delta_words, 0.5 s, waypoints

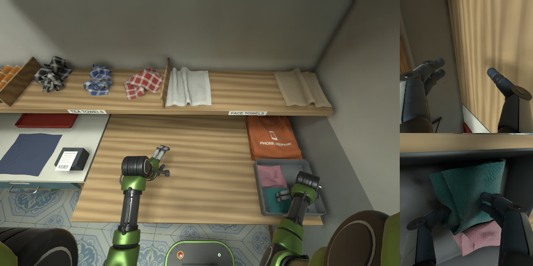R 420 934 259, -31 95 0, -95 -31 1, 48, tips 0 -32 144, 12 33 146, -12 33 146. L -168 764 402, 29 58 76, -20 81 -54, 79, tips 0 48 146, 12 -47 147, -12 -48 147. Base. Head 0 54. Camera 968, 0 81 58, 100 0 0

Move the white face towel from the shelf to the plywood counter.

R right 6 up 1 near 1 tipright 2 close 13t500505500i500493500m500493500 L right 0 tipaway 0 open 1t500501500i500500500m500499500 B500500500 E500500
